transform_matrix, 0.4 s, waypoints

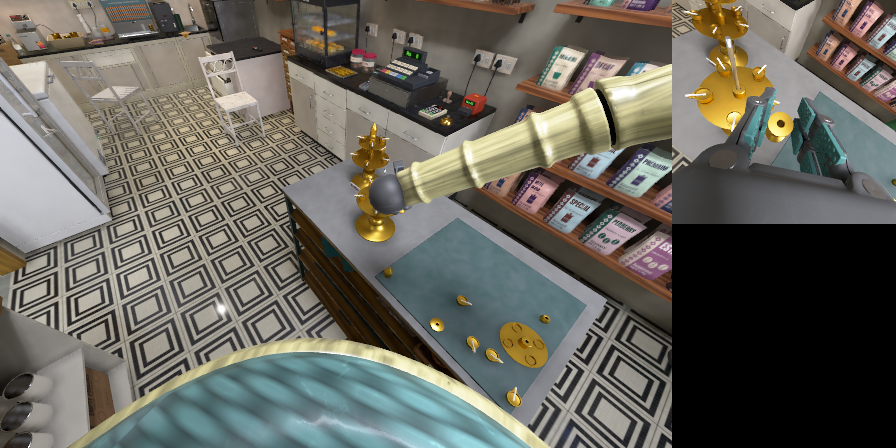R 726 63 1140, 78 -9 -62, -11 -99 1, 31. Base. Camera 123 30 1643, 62 26 -74, 39 -92 0
matrix: 0.615 -0.114 0.780 0.726 -0.064 -0.993 -0.095 0.063 0.786 0.008 -0.618 1.140; gripper: 0.031
base: 0.000 0.000 0.000

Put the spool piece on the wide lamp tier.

matrix: 0.617 0.008 0.787 0.822 0.008 -1.000 0.004 0.146 0.787 0.004 -0.617 1.220; gripper: 0.025
